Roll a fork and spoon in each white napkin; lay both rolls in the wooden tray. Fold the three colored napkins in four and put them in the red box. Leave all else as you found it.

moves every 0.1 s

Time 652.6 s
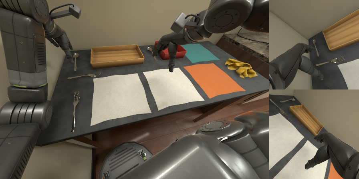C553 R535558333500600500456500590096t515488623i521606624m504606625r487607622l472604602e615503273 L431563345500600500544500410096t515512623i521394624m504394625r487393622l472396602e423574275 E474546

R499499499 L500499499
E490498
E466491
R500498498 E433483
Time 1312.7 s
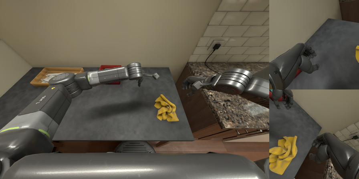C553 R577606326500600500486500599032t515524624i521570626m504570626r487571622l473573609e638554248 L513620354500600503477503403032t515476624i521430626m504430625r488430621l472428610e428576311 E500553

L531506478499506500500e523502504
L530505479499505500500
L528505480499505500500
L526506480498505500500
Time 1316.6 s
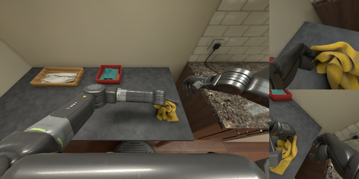C553 R576606326500600500486500599032t515524624i521570626m504570626r487571622l473573609e638554248 L544644332500600500466500406004t515465624i521447626m504444626r488441621l472445610e455590307 E500553

Lt500495500i500507498m500506500r500505500l501506499
Lt500495500m500506500r500505500
Lm500507499r500505500
Lt502484495i499509497m501506497r500507500
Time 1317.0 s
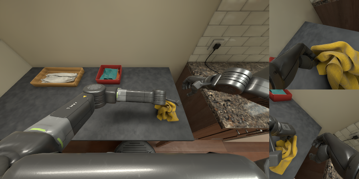C553 R576606326500600500486500599032t515524624i521570626m504570626r487571622l473573609e638554248 L544644332500600500466500406000t515464626i521450626m503449627r488448622l473451609e455590307 E500553

Lt503471488i498516493m501509495
Lt505461480i497522489m502512493
hold
Lt505463481
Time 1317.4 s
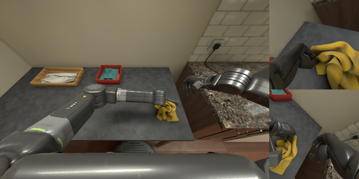C553 R576606326500600500486500599032t515524624i521570626m504570626r487571622l473573609e638554248 L544644332500600500466500406000t515462625i522450626m508449627r488453622l473451609e455590307 E500553

hold
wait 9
L499493500
L498488500
L497484500
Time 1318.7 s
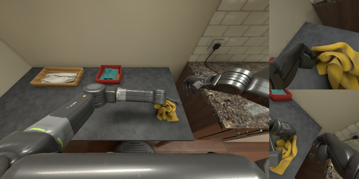C553 R576606326500600500486500599032t515524624i521570626m504570626r487571622l473573609e638554248 L544642332500600500466500406000t516462625i522449626m509449627r488453622l473451609e455589307 E500553

L496483500
L495482501e497489505
L494482502500501500500
L493480502500502500500
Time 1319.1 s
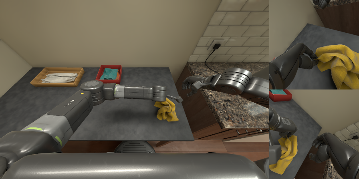C553 R576606326500600500486500599032t515524624i521570626m504570626r487571622l473573609e638554248 L542636332500600500466500406000t516462625i522449626m509449627r488453622l473451609e453585309 E500553

L491479502500503500500
L488476504500503500500
L485477505500503500500
L483478506500504500500
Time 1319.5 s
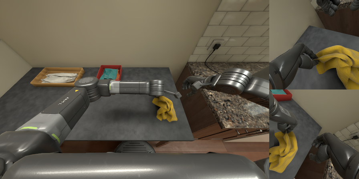C553 R576606326500600500486500599032t515524624i521570626m504570626r487571622l473573609e638554248 L538627334500600500462500408000t516462625i522449626m509449627r488453622l473451609e448582311 E500553

L482481506500504500500
L481485506500504500500
L481489507500504500500e481490503
L481491507
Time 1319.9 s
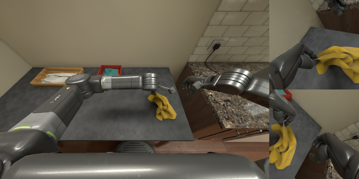C553 R577606326500600500486500599032t515524624i521570626m504570626r487571622l473573609e638554248 L531622337500600500457500410000t515462625i522449626m509449627r488453622l473451609e440578312 E500553

L480492507500503500500
L481493506500503500500
L480495506500503499500
L481496506499503500500
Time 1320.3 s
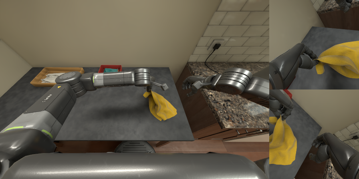C553 R577606326500600500486500599032t515524624i521570626m504570626r487571622l473573609e638554248 L524619339500600500453500412000t515462625i522449626m509449627r488453622l473451609e432576312 E500553

L482497506500503500500
L483497506500502500500
L485498505500502500500
L490499503
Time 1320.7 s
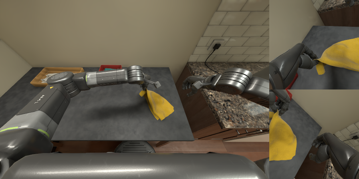C553 R577606326500600500486500599032t515524624i521570626m504570626r487571622l473573609e638554248 L518618342500600500451500413000t515462625i522449626m509449627r488453622l473451609e426575311 E500553

L495499501
L498499499
hold
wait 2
R493502493501496500500t500497501i500503500m500503500r500503500l500503500
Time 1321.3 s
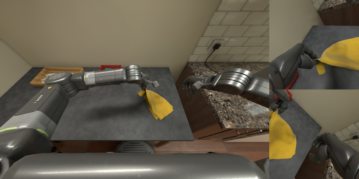C553 R577606326500600500486500599032t515524624i521570626m504570626r487571622l473573609e638554248 L517618342500600500450500413000t515462625i522449626m509449627r488453622l473451609e425575311 E500553

R488506487501491500500
R484509483501488500500t500498500
R482510482502488501500
R480511481502487501500
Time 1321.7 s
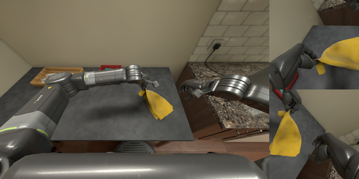C553 R572609321499600502473498596037t515521624i521573626m504573626r487573622l473575609e638554246 L517618342500600500450500413000t515462625i522449626m509449627r488453622l473451609e425575311 E500553

R478512481502485501500
R475514481502484501500
R473515482502483501500
R469516483502482501500
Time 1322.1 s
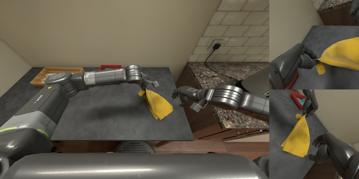C553 R562615314498600504453495588038t515521624i521573626m504573626r487574622l473575609e638555245 L517618342500600500450500413000t515462625i522449626m509449627r488453622l473451609e425575311 E500553

R466516485503483502500
R460516486503484502500
R455516487502486502500
R454515489502487502500
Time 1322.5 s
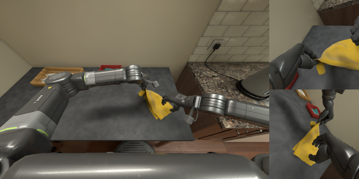C553 R548622308494600507435491575038t515521624i521573626m504573626r487574622l473575609e636560255 L517618342500600500450500413000t515462625i522449626m509449627r488453622l473451609e425575311 E500553

R458515490502487502500e487520534
R467515493502488502500
R477516495502490502500
R487518497501493502500
